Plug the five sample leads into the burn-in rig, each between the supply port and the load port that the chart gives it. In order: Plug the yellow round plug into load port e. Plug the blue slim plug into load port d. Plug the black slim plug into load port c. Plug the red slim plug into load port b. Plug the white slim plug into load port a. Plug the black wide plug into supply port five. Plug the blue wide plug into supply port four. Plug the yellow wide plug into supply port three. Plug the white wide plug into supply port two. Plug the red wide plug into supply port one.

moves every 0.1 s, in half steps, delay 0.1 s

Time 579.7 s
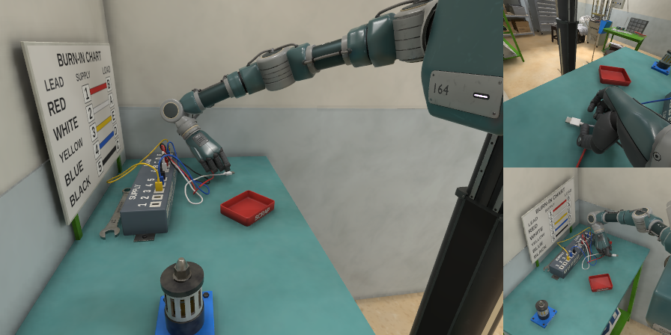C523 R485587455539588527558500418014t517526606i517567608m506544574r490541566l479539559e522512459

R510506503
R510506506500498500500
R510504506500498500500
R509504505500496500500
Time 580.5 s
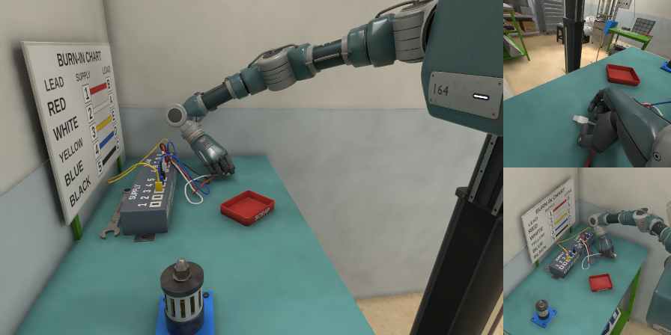C523 R488590457538588529561500421014t517527606i517567608m506544574r490541566l479539559e523512460

R507508504500498500500
R506508499
R504508498
R504508498
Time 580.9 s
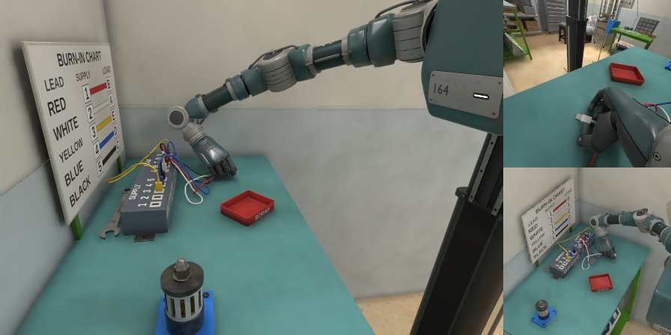C523 R489592459537588530563500422014t517527606i517567608m506544574r490541566l479539559e523513460

R504510498
R504510498
R504510498
R504498498
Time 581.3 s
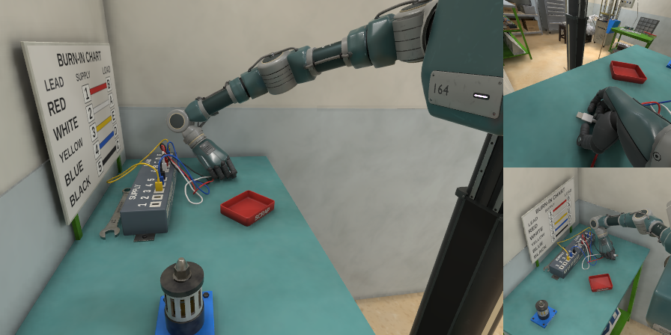C523 R489594459537588530563500422014t517527606i517567608m506544574r490541566l479539559e523514459

hold
hold
hold
hold
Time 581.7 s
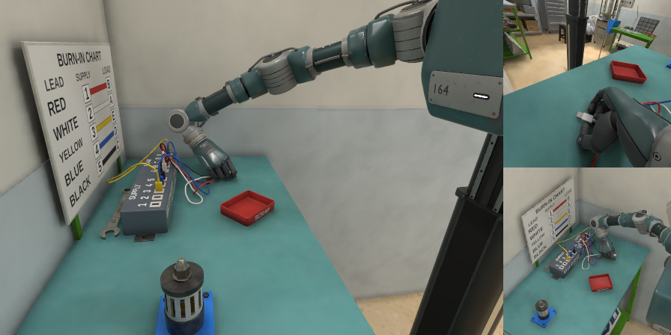C523 R489594459537588530563500422014t517527606i517567608m506544574r490541566l479539559e523514459

hold
hold
R503500497
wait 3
Rt500504500i501495500
hold
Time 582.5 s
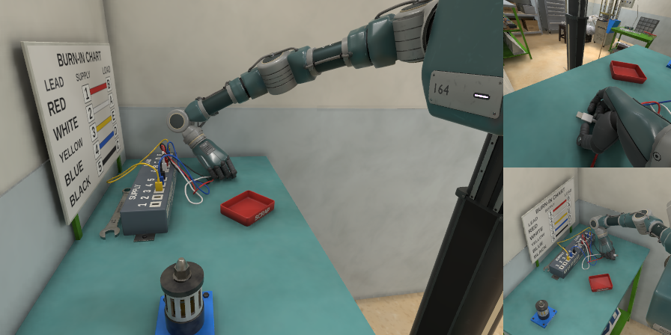C523 R489594459537588530563500422014t518527606i517567608m506544574r490541566l479539559e523514459

R503502497i501495500
Rt500503500i500495500
Ri500495500
R504500498t499502500i500495500
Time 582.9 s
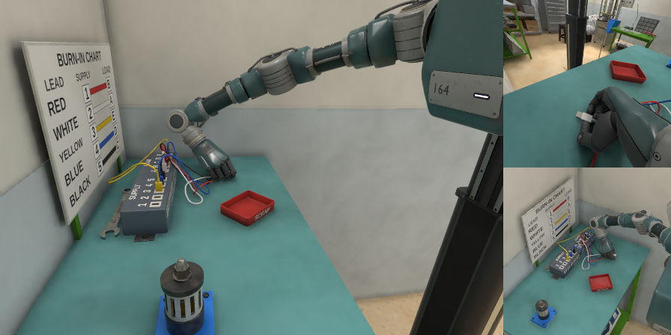C523 R488594458537588530563500422006t518531606i518560608m506544574r490541566l479539559e523514458

Rt499500500i500499500
Rt500505498i501495498m500500498r500500498l500500499
Rt501509496i502491495m500500497r500500497l500500497
Rt501510496i502490495m500500497l501500497
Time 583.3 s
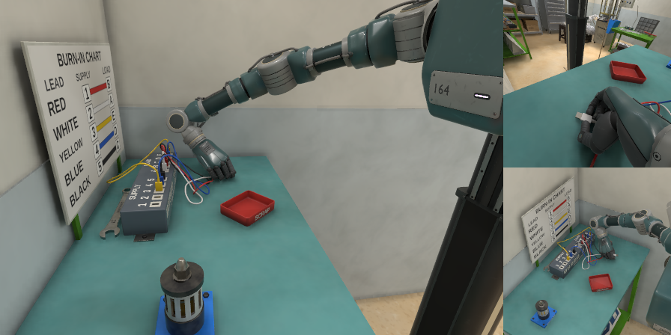C523 R488594458537588530563500422005t518531606i518559608m506544574r490541566l479539559e523514458

Rm500500497r500500497
R506502499t500510496i501489495m500500497r500500497l501501498
R506504499t500510495m500500497l500500498
Ri502489495m500500497r500500497l500500498
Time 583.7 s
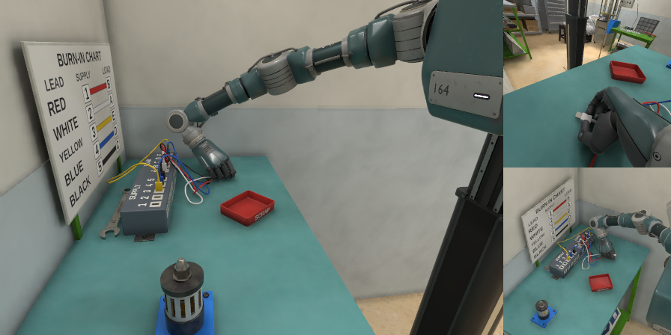C523 R488594458537588530563500422004t518533606i518559608m506544570r490540562l479540556e523514458

Rm500500497l500500498
hold
Rm500500497r500501497l500501498
hold
hold
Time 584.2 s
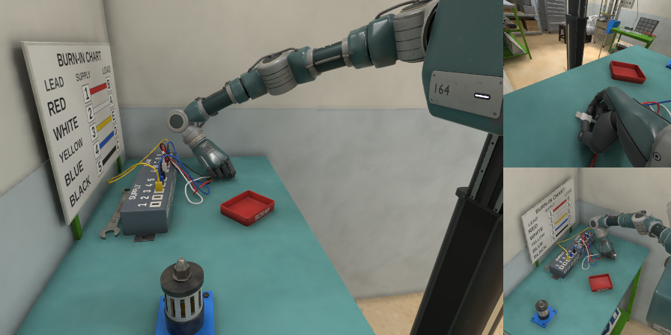C523 R488594458537588530563500422004t518533606i518559608m507544565r490541559l479540553e523514458

R504500498t501515492i503485491m500501498r499501499l500501499
R504496498t501516492i503484491
R504488501t501516491r500501499
R504478501t501515492r500501499
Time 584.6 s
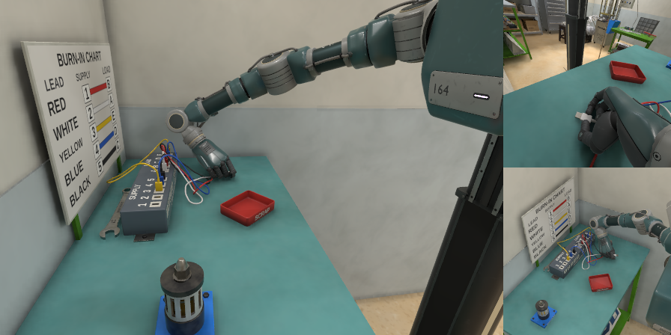C523 R488594458537588530563500422004t518533607i519559608m507545563r490542557l478541551e523514459

R504476498t500510495i501489494l500501499
R503482497t500508496i501491495r500501499
R503490497i501491495
hold
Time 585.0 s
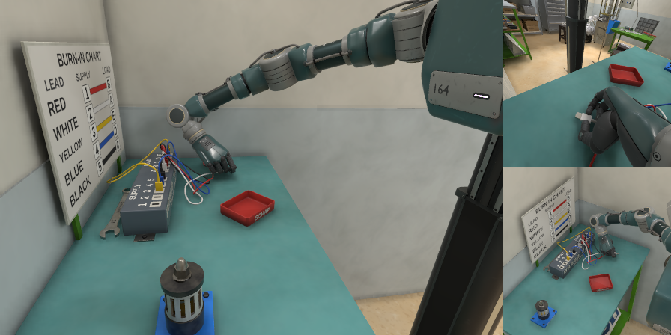C523 R488590458537588530563500422004t518533607i519559609m507545562r490543556l478542550e524512461

hold
R504490495
R505482491
R505476488
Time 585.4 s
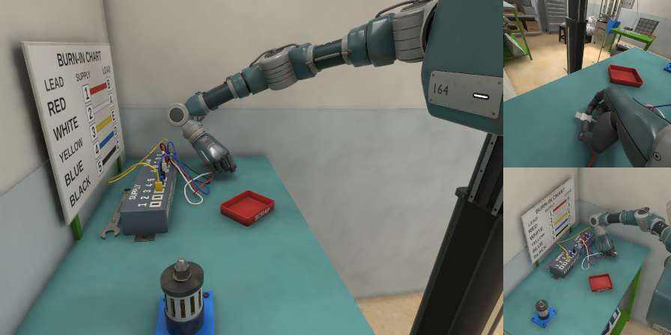C523 R489589458537588530563500422004t518533607i519559609m507545562r490543555l478543550e524511462

R506474484
R506478484
R506482484
hold
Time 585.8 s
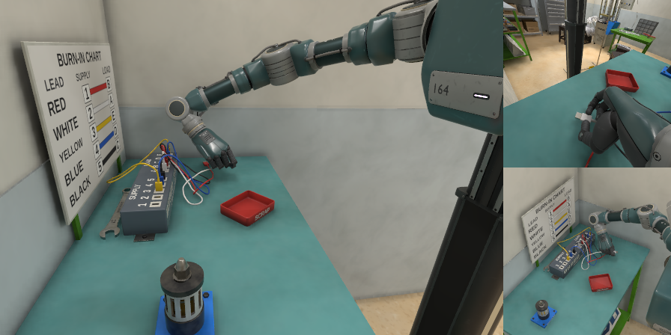C523 R489584455537588530563500422004t518533607i519559609m507545562r490543555l478543550e525509464

hold
hold
R503498497
hold
R504494495
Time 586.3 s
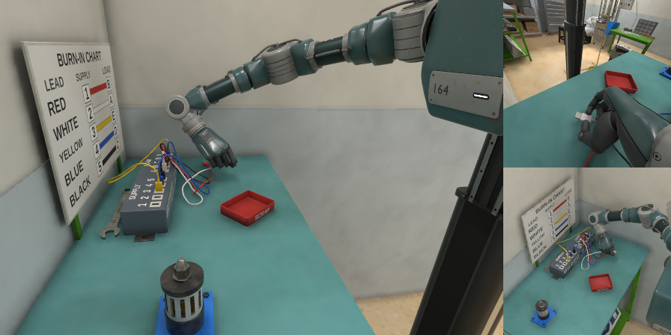C523 R489584454537588530563500422004t518533607i519559609m507545562r490543555l478543550e525508465

R504488493
R502470494502506501500
R501454496503514503500
R501450493505524507500e515470528
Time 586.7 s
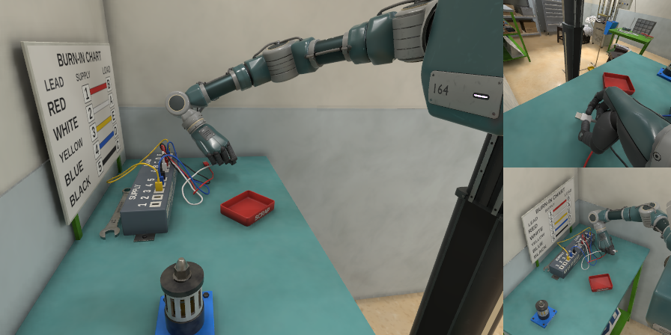C523 R489580453537588530560501420004t518533607i519559609m507545562r490543555l478543550e526507466

R502458488509532508500
R500464484511536509500
R500468482511536509500
R500472479511536509500
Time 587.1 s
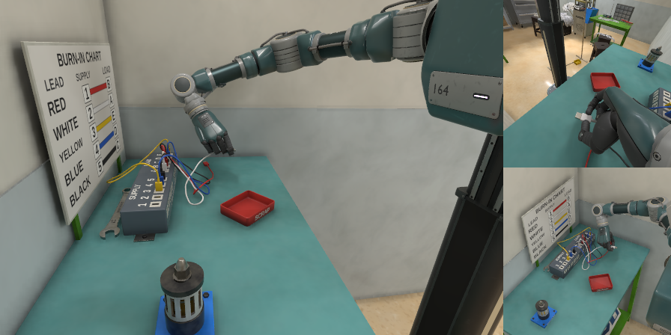C523 R489571451538588527538511408004t518533607i519559609m507545562r490543555l478543550e532500475

R498476477511538509500
R498482475511538509500
R496484473511536509500
R496486471511536509500
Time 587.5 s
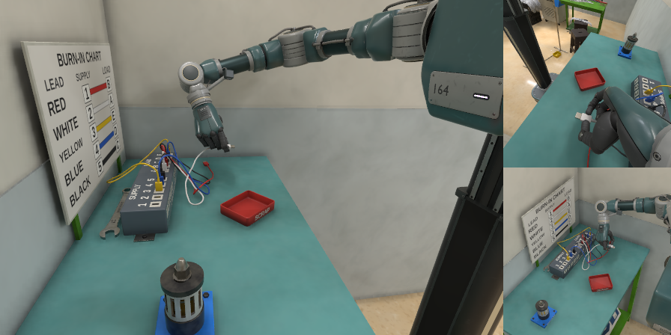C523 R488567446539589524514520403004t518533607i519559609m507545562r490543555l478543550e536498479

R496488471512536510500
R496492468512536510500e515488513
R493494465512536510500e511488509
R491496461511536512500e509488508
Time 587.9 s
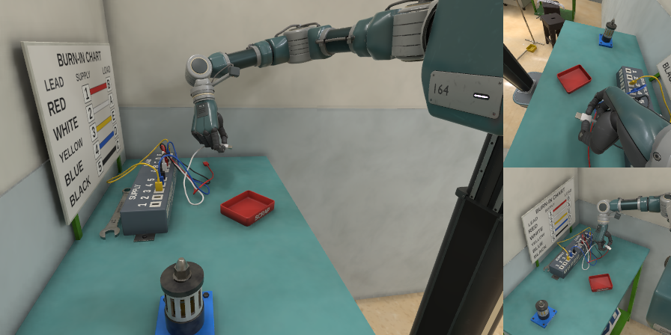C523 R486566439539590522484530406004t518533607i519559609m507545562r490543555l478543550e541495482

R489496460511536512500
R489498460510534513500
R483498457511534515500
R480498455511534517500
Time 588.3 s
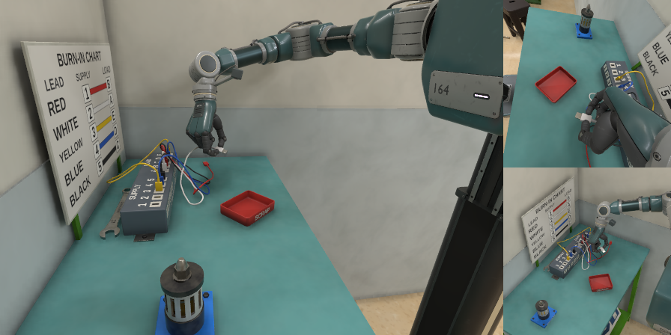C523 R484566432536591520461534414004t518533607i519559609m507545562r490543555l478543550e541493483

R479496451511532517500t501509496
R476496451512530520500
R473498451512530523500t500508496
R471498450514528524500
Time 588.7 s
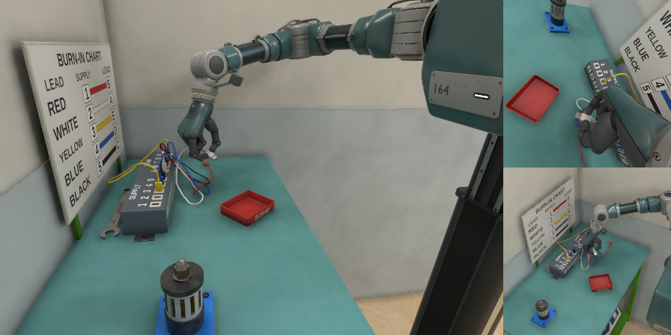C523 R478565422527594521438534429004t518533607i519559609m507545562r490543555l478543550e539493482

R470498452514528524500t500509496i501490495
R470498452515526526500t501509496
R469500453517524527500
R469500456518522528500
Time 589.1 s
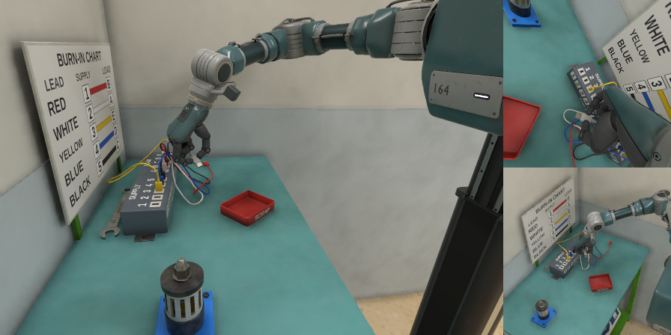C523 R470566412515595527420527446004t518533607i518559609m507545562r490543555l478543550e533492477

R468502457518520528500t501508496i502491495
R471502460519518527500e456504450
R472504461522518526500t501510495i502489494
R474504463524518528500t501509496i502490495
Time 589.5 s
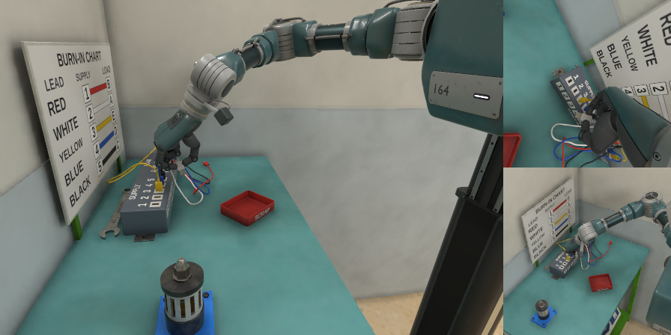C523 R462566404499591540408515463004t518533607i518559609m507545562r490543555l478543550e522494464

R476508467524518528500i502490494
R478508471525518526500t500511494i502489493
R482510475525518523500t501512493i502487492
R488512480525516521500t501514492i503486491
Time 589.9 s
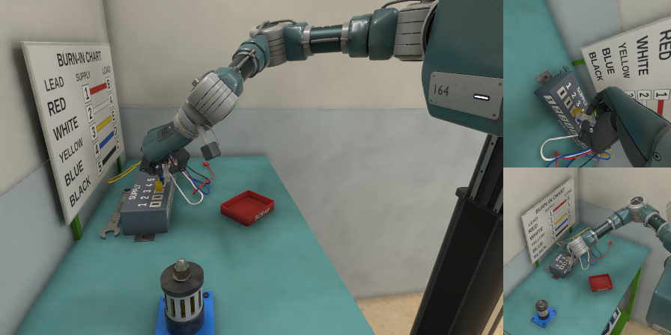C523 R457567399489583554403503475004t518533607i518559609m507545562r490543555l478543550e515497453

R492514485524514518500t501513493i503487492
R498516490518510513500t500508496i502491495
R502516494511504509500
R503510500
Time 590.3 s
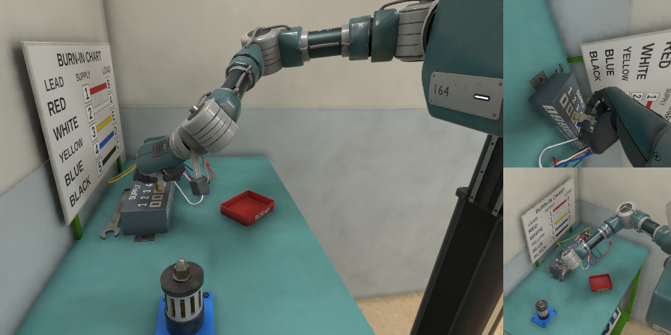C523 R454570396485573567401495484004t518533607i520559609m507545562r490543555l478543550e510501441

R503504500
hold
hold
R498506496497500497500
R497514495493498496500
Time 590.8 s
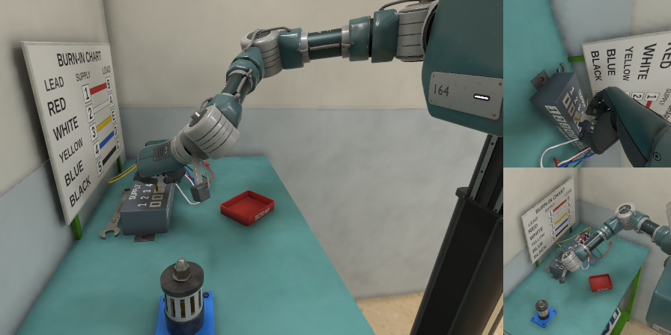C523 R454571397484572567402494484004t517533607i519559609m507545562r490543555l478543550e510502440

R498514496e500498500
R500508497e498496496
R501502496500500500500e500502497
R504504495e500504497
